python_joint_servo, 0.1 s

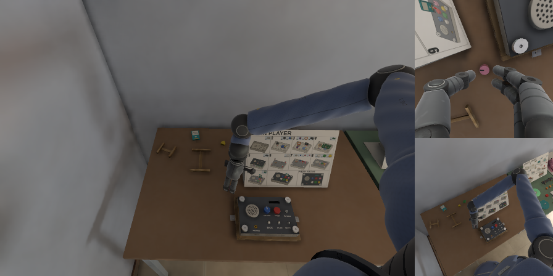R joints 78 46 -114 113 -63 -20 11, 585 -253 62, 0 0 -100, -80 61 0, 35, tips 0 -30 176, 15 28 178, -15 28 178. Torso joints 908. Base. Camera 134 -26 922, 66 -15 -74, -23 -97 0
arm.servo_j([1.365, 0.809, -1.988, 1.979, -1.091, -0.353, 0.196])
arm.gripper.move(0.035)
arm.move_thumb(0.000, -0.030, 0.176)
arm.move_index(0.015, 0.028, 0.178)
arm.move_middle(-0.015, 0.028, 0.178)
torso.move(0.908)
base.move(0.000, 0.000, 0.000)

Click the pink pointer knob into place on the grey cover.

arm.servo_j([1.351, 0.799, -1.991, 1.963, -1.085, -0.362, 0.189])
